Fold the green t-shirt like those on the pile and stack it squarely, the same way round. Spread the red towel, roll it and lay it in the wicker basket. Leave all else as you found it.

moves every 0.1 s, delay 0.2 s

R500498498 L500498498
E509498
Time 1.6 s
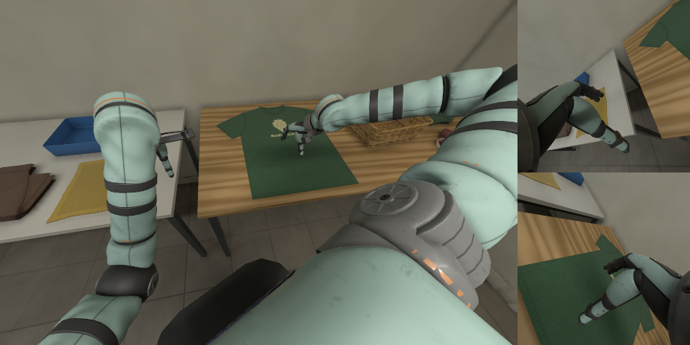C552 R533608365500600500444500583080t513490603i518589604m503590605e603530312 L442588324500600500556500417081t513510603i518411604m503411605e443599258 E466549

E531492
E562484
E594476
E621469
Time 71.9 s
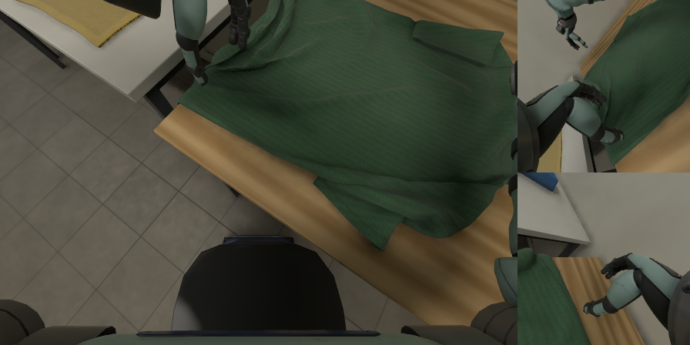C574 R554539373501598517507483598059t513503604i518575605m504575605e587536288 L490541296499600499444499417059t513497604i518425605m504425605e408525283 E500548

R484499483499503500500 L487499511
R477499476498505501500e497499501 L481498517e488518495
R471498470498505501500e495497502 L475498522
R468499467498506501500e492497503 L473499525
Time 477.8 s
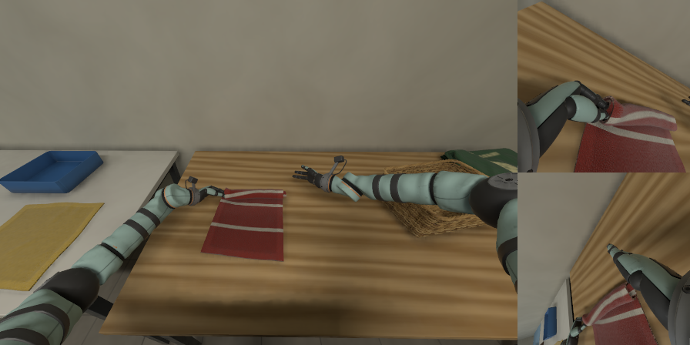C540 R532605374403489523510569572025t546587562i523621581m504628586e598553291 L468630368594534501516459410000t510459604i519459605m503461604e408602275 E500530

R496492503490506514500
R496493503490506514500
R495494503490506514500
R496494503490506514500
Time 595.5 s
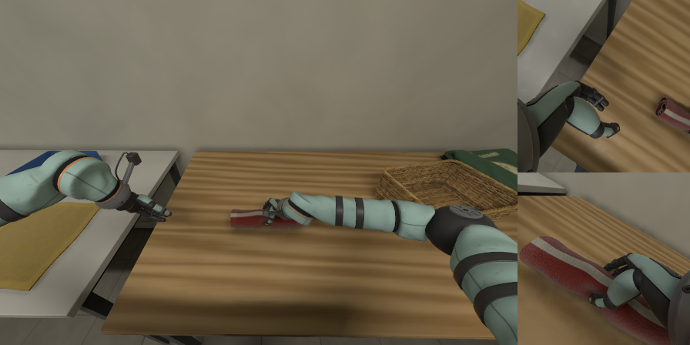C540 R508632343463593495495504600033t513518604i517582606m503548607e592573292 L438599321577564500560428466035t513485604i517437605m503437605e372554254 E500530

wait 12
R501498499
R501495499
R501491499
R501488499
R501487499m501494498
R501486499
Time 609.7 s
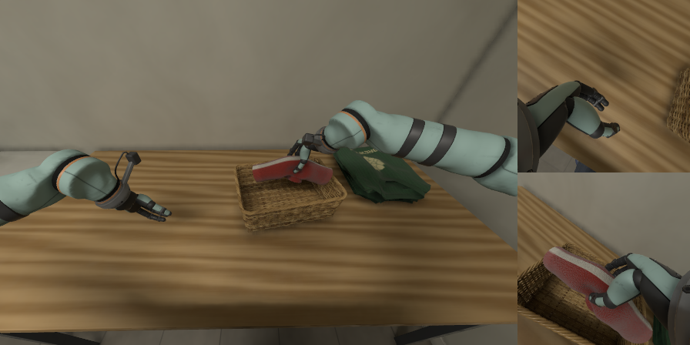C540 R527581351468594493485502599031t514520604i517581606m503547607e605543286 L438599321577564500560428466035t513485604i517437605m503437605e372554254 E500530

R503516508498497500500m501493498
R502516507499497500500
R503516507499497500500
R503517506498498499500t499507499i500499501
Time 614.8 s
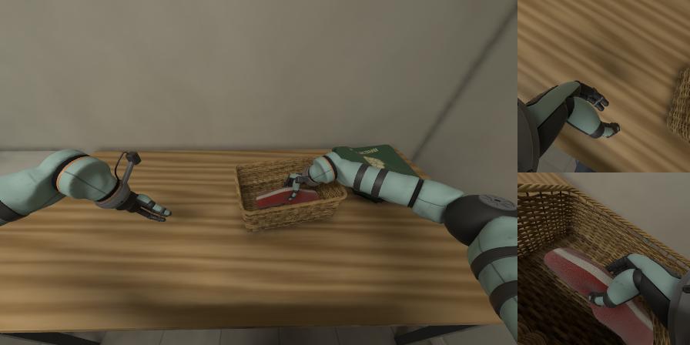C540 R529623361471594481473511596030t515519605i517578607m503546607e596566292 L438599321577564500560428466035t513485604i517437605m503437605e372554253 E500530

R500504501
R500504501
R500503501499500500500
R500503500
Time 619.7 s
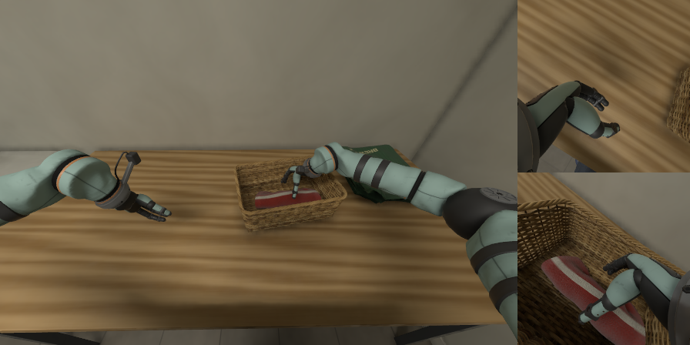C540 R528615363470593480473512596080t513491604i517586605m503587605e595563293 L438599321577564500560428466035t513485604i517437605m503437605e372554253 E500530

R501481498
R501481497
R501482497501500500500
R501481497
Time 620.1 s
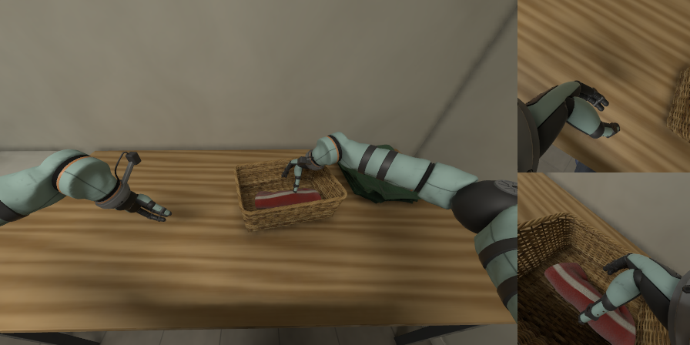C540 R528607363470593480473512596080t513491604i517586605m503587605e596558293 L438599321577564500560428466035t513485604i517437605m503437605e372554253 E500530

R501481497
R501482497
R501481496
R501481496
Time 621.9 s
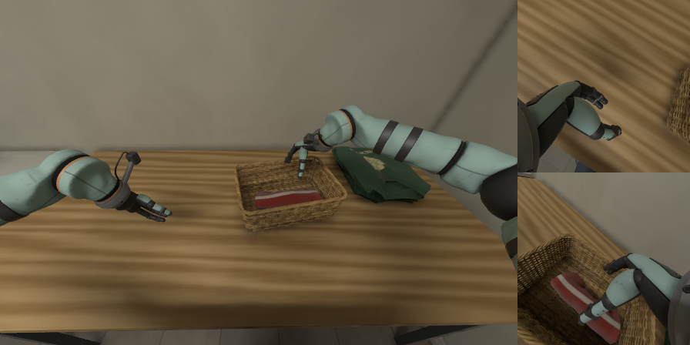C540 R529589360470593481473511596080t513490603i517588605m503589605e599548291 L438599321577564500560428466050t513492604i517429606m503429606e372554253 E500530

R511485475499500501500 Li500494499
R512488473499500502500 Li500498499m500497500
R513490472
R513492472499500501500
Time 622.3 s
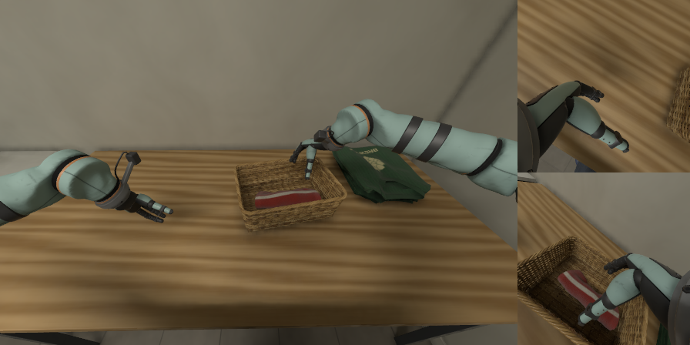C540 R532583352469593481473510596080t513490603i517589604m503589605e606544285 L438599321577564500560428466081t512510603i518412605m503411606e372554254 E500530

R513493472499500502500
R514494472499500502500
R514495472
R514495472499499501500
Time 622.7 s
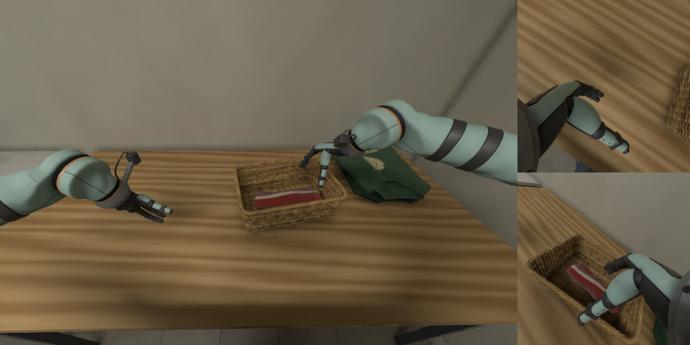C540 R538580340466592481473510596080t513490603i517589604m503589605e615542277 L438599321577564500560428466081t513511603i518411604m503410605e372554254 E500530

R514496472499500502500
R513496475
R511497479499500501500
R508498485
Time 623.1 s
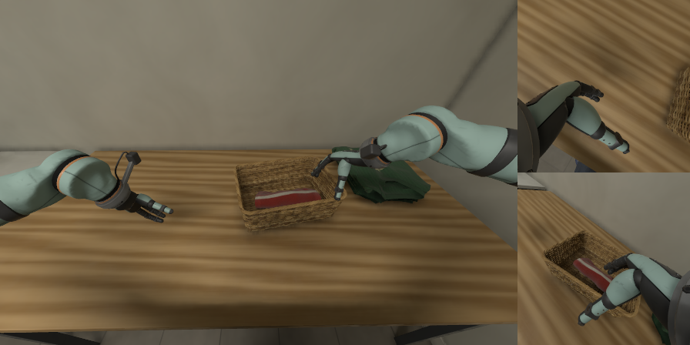C540 R544578328464591481473510596080t513490603i517589604m503589605e623540266 L438599321577564500560428466081t513511603i518411604m503410605e372554254 E500530

R505499490
hold
hold
hold
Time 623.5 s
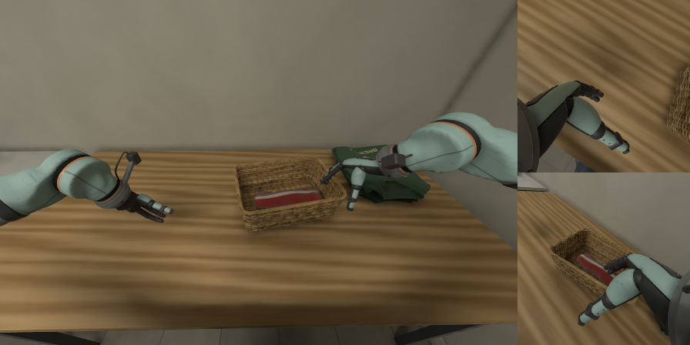C540 R547578321463591480474510596080t513490603i517589604m503589605e626539259 L438599321577564500560428466081t513511603i518411604m503410605e372554254 E500530

hold
hold
hold
hold
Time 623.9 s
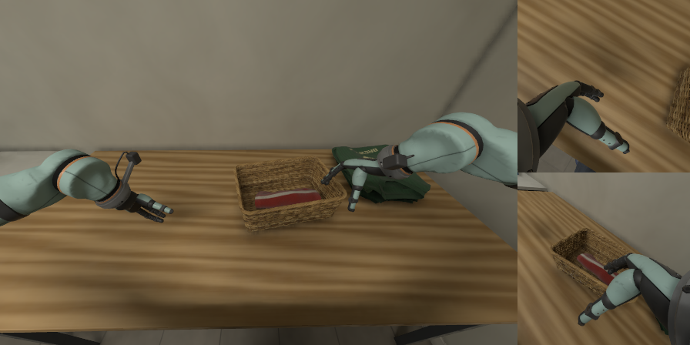C540 R547578321463591480473511596080t513490603i517589604m503589605e627539259 L438599321577564500560428466081t513511603i518411604m503410605e372554254 E500530

hold
hold
hold
hold
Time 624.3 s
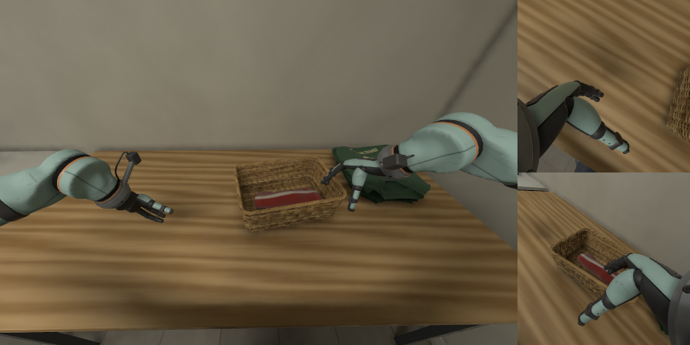C540 R547578321463591480473511596080t513490603i517589604m503589605e626539259 L438599321577564500561428466081t513511603i518411604m503410605e372554254 E500530

hold
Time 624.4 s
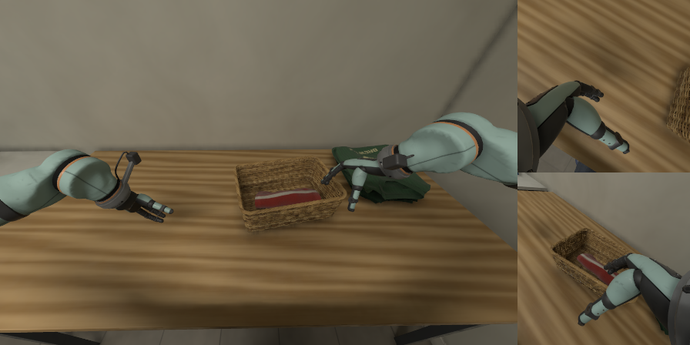C540 R547578321463591480473511596080t513490603i517589604m503589605e626539259 L438599321577564500561428466081t513511603i518411604m503410605e372554254 E500530

hold
hold
hold
hold
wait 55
done
